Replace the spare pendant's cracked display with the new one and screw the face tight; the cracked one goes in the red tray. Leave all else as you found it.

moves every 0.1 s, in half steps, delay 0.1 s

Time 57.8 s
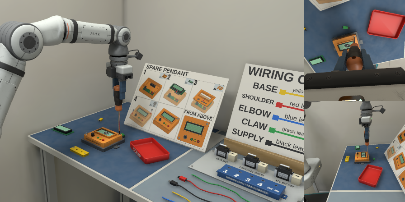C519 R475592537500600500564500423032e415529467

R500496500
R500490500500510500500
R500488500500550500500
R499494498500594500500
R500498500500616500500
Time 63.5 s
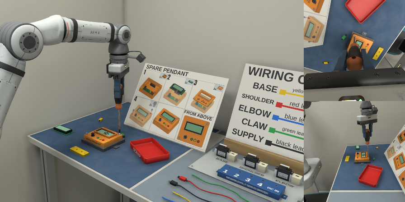C519 R475591537500600500457500410032e414529466

R500498500498618501500
R500500500498618501500
R500500500500618500500
R499498498500618500500
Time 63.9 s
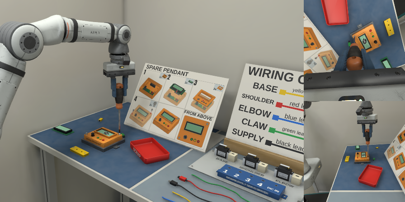C519 R475591537500600500403500476032e415529467

R499498498500618500500
R500500500500620500500
R500500500500620500500
R500498500500618500500
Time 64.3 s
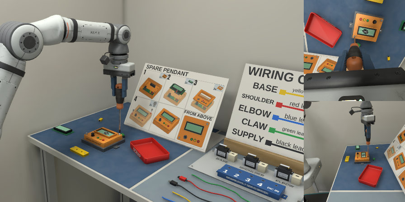C519 R475591537500600500421500561032e414529467

R500498500500618500500
R499500498500618500500
R499500498500618500500
R500498500500620500500
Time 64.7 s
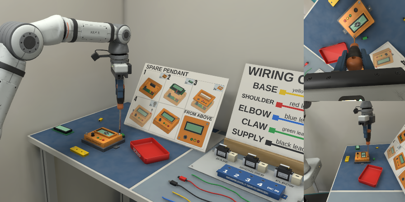C519 R475591537500600500496500600032e414529467

R500498500500620500500
R500500500500618500500
R500500500502610499500
R500506500502570499500
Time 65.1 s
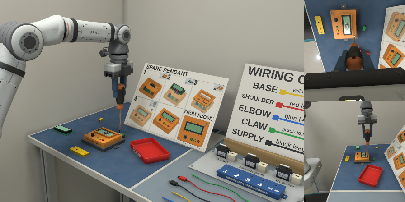C519 R475591537500600500575500566032e415529467

R499510498500526500500
R500508500
hold
R500502500
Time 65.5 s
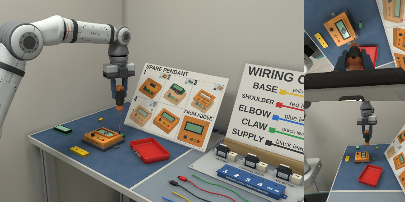C519 R475592537500600500587500549032e415529467

hold
R500502500500492500500
R500502500500450500500
R500502500500406500500
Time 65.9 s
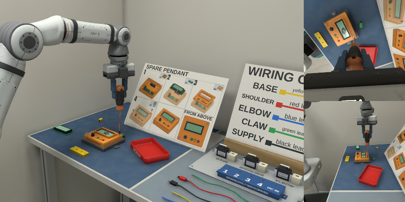C519 R475592537500600500579500561032e415529467

R500502500500384500500
R500502500500380500500
R502502499500380500500
R502502499500380500500
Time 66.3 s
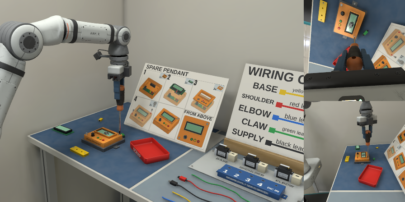C519 R475592537500600500504500600032e414529466

R501502502500380500500
R501502502500380500500
R501502502500380500500
R500502500502380499500
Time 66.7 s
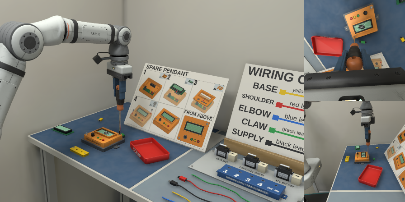C519 R475592537500600500425500566032e415529467

R500502500502380499500
R500502500500382500500
R501502502500382500500
R498502501500380500500
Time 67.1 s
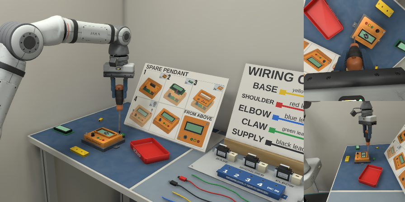C519 R475592537500600500401500483032e415529467

R498502501502380499500
R500502500502382499500
R500502500500382500500
R501502502500380500500
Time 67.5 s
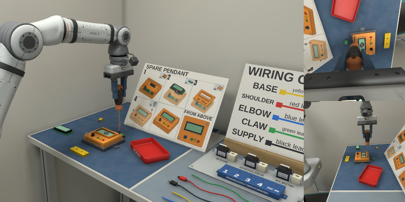C519 R475592537500600500451500413032e415529467

R500502500500380500500
R500502500500382500500
R500502500500382500500
R500500500500390500500
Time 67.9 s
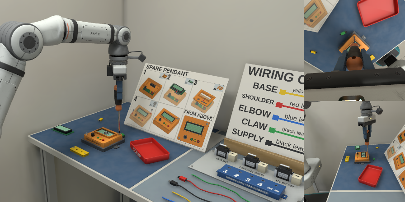C519 R475592537500600500537500407032e415529467

R500496500500430500500
R500490500500482500500
R500488500500546500500
R499494498500594500500
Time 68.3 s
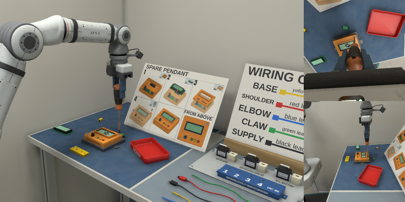C519 R475591537500600500551500414032e415529467

R500498500500614500500
R500498500500618500500
R500500500500618500500
R500500500500618500500
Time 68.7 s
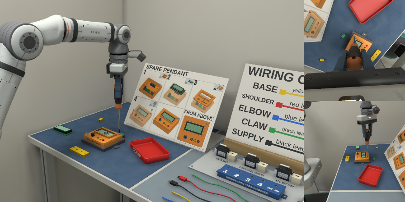C519 R475591537500600500467500406032e415529467

R500498500500618500500
R500498500500620500500
R499500498500620500500
R499500498500618500500
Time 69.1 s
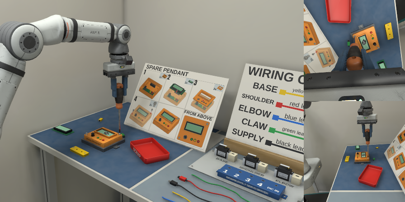C519 R475591537500600500406500466032e414529466

R500498500500618500500
R500498500498618501500
R500500500498618501500
R502500499500620500500
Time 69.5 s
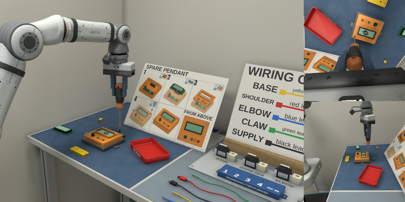C519 R475591537500600499414500551032e415529467

R500498500502620499500
R499498498500618500500
R499500498500618500500
R500500500500618500500
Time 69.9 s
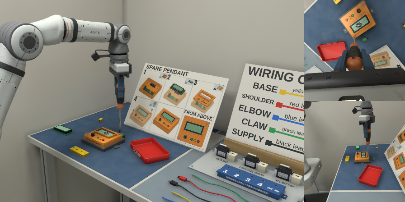C519 R475591537500600500486500599032e415529467

R500498500500618500500
R500498500500618500500
R500500500500620500500
R499500498502612499500
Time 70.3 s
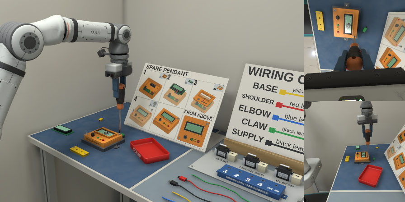C519 R475591537500600500568501573032e415529467

R499506498502570499500
R499510498500516500500
R500508500500454500500
R501502502500406500500
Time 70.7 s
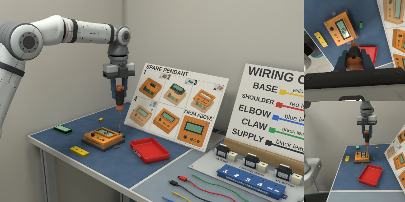C519 R475592537500600500579500562032e414529466

R500502500500386500500
R500502500500382500500
R500502500500382500500
R501502502500382500500
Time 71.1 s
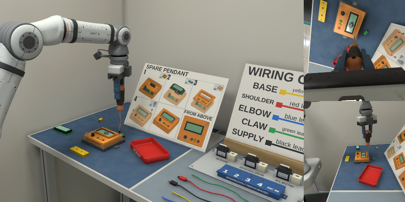C519 R475592537500600500504500600032e414529466

R501502502500380500500
R500502500500380500500
R500502500502382499500
R500502500502382499500
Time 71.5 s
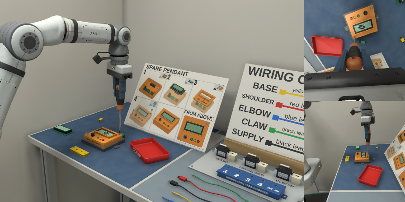C519 R475592537500600500425500566032e415529467

R501502502500382500500
R501502502500382500500
R501502502500380500500
R500502500502380499500
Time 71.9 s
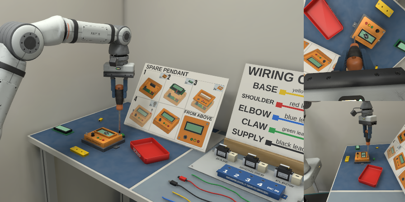C519 R475592537500600500401500483032e415529467

R500502500502382499500
R500502500502382499500
R498502501500382500500
R498502501500380500500
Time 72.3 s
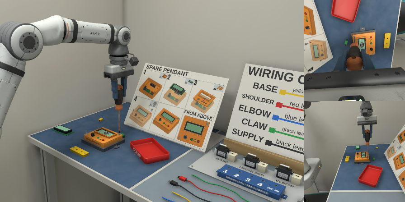C519 R475592537500600500451500413032e415529467

R500502500500380500500
R500502500500382500500
R500502500500382500500
R500502500500390500500
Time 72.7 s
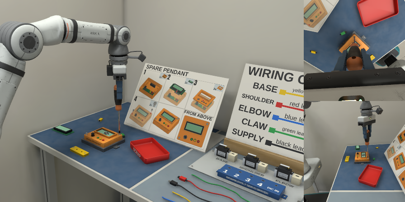C519 R475592537500600500537500407032e414529467

R500502500500430500500
R500502500500474500500
hold
hold
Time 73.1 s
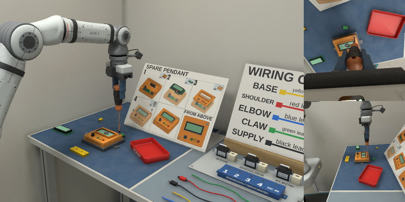C519 R475592537500600500564500423032e414529467

R500496500
R500490500500510500500
R500488500500550500500
R500494500500594500500
R500498500500614500500
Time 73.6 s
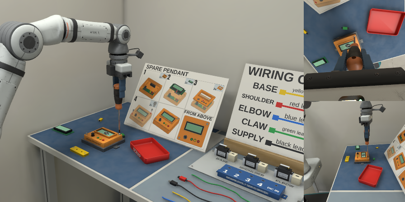C519 R475590537500600500542500409032e414529467

R502500499500618500500
R502498499500618500500
R500498500500618500500
R500500500500620500500
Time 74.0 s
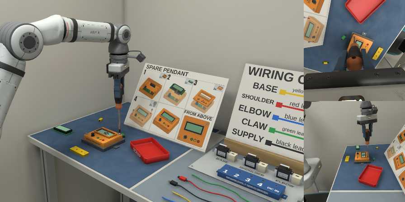C519 R475590537500600500457500410032e415529467

R499500498500620500500
R500498500500618500500
R500498500500618500500
R500500500500618500500
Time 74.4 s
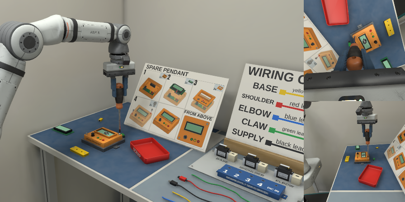C519 R475590537500600500403500476032e415529467

R499500498500618500500
R499498498500618500500
R500498500500620500500
R500500500500620500500
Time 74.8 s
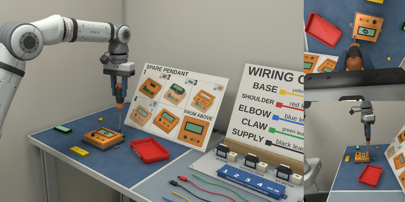C519 R475590537500600500420500560032e414529467

R500500500501618502500
R499498498501618502500
R499498498500618500500
R500500500500618500500
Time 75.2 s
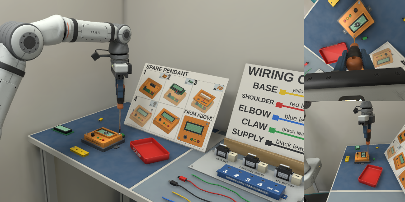C519 R475590537500600500497500600032e415529466

R500500500500620500500
R500498500500620500500
R500500500500610500500
R500506500500568500500
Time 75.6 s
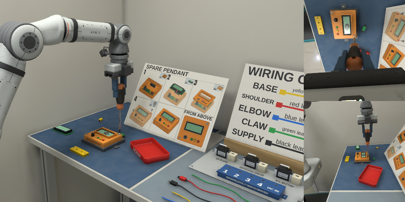C519 R475590537500600500575500566032e415529466

R499512498500518500500
R499508498500456500500
R500502500500406500500
R501502502500384500500
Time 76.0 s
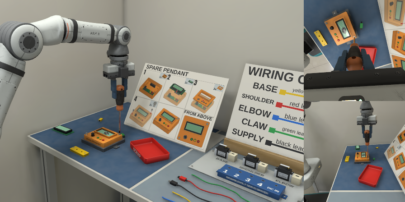C519 R475592537500600500573500569032e415529466

R500502500500382500500
R500502500500380500500
R500502500500380500500
R501502502500382500500
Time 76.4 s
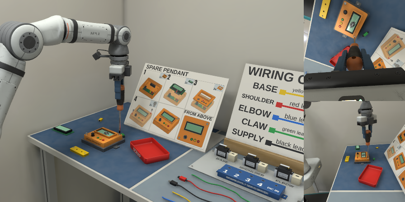C519 R475592537500600500492500600032e415529467

R500502500500382500500
R500502500502380499500
R500502500502380499500
R501502502500382500500
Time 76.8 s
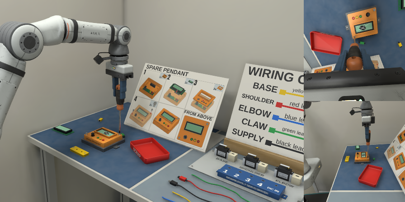C519 R475592537500600500418500557032e414529466

R501502502500382500500
R500502500500382500500
R500502500502382499500
R500502500502380499500
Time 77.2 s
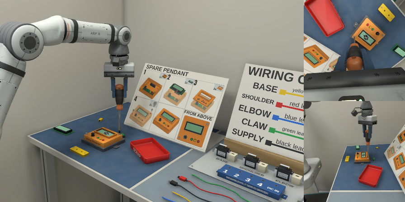C519 R475592537500600500404500473032e415529467

R500502500500380500500
R501502502500382500500
R500502500500382500500
R500502500502382499500
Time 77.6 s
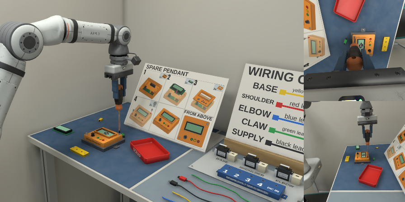C519 R475592537500600500461500408032e415529467

R500502500502380499500
R500502500500380500500
R500500500500390500500
R500496500500432500500
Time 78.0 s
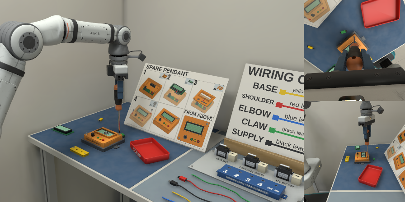C519 R475592537500600500546500411032e415529466

R500490500500482500500
R500488500500544500500
R500494500500594500500
R500498500500616500500
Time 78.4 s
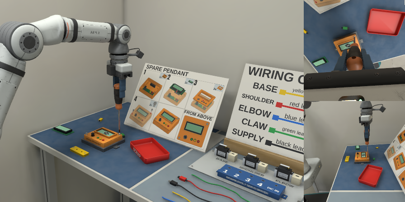C519 R475590537500600500543500410032e415529466

R500500500500618500500
R500498500500618500500
R500498500500618500500
R500500500500618500500
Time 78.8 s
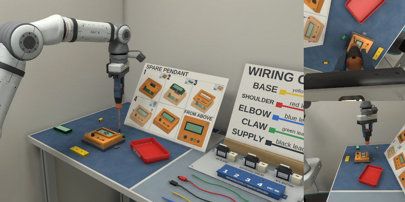C519 R475590537500600500457500410032e414529466

R499500498498618501500
R499498498498620501500
R500498500500620500500
R500498500500618500500
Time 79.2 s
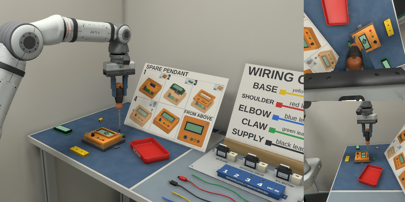C519 R475590537500600500403500477032e415529467

R500500500500618500500
R500500500500618500500
R500500500500618500500
R499498498500620500500
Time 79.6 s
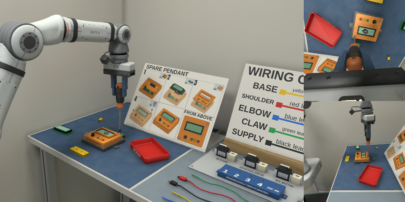C519 R475590537500600500420500560032e415529467

R499498498500620500500
R500498500500618500500
R500500500500618500500
R500500500500618500500
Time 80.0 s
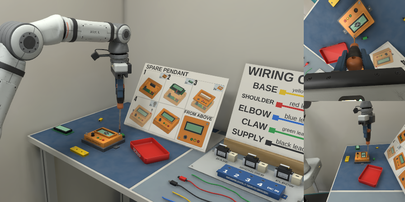C519 R475590537500600500497500600032e415529467

R499498498500618500500
R500498500500620500500
R500500500502612499500
R500506500502570499500
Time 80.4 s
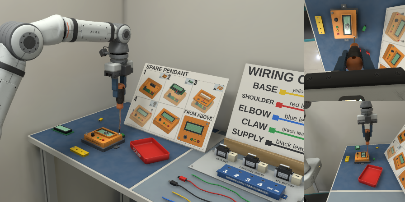C519 R475590537500600500575500566032e415529467

R499510498
R500508500500504500500
R500504500
hold
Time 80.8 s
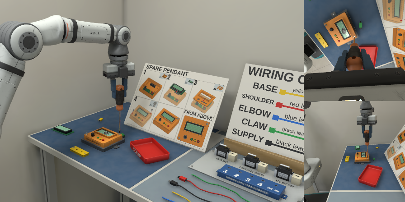C519 R475592537500600500587500549032e414529466

hold
R500502500500450500500
R501502502500400500500
R501502502500382500500
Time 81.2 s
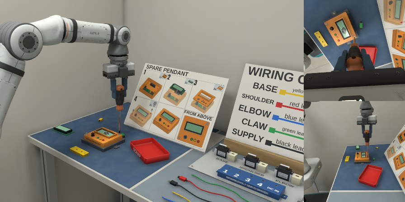C519 R475592537500600500573500569032e414529466

R500502500500380500500
R502502499500380500500
R502502499500380500500
R501502502500380500500
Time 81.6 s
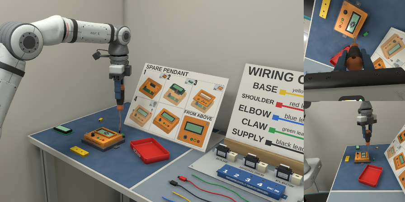C519 R475592537500600500493500600032e415529466

R500502500500380500500
R500502500502382499500
R500502500502382499500
R501502502500380500500
